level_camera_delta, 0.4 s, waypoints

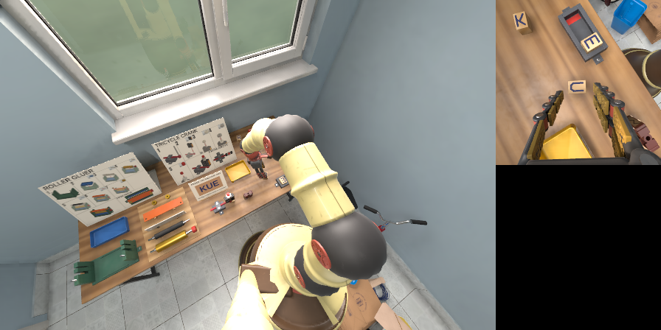R 94 902 455, 32 95 0, -2 0 -100, 59. Base. Camera 989, 0 88 48, 100 0 0

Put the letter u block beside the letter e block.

R512534503500500500500 B500500500
